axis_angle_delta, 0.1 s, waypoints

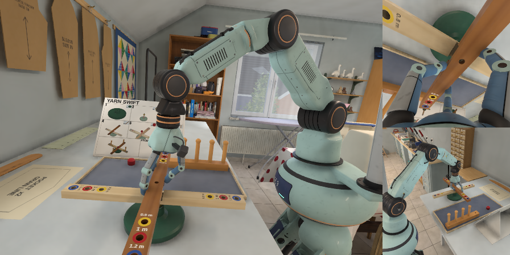R 512 273 958, 2 -2 -100, 100 8 1, 84, tips 0 -6 143, 58 38 146, -60 42 145. Base. Camera 422 728 1212, 6 -97 -22, -99 -8 8

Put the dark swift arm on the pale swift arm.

position: -0.2 0.1 -0.1; rotation: -0.14 0.99 0.00 1.1; gripper: 6.9; thumb: 0.0 1.7 -1.1; index: -0.7 -1.4 0.1; middle: 0.5 -1.3 0.2
base: 0.0 0.0 0.0
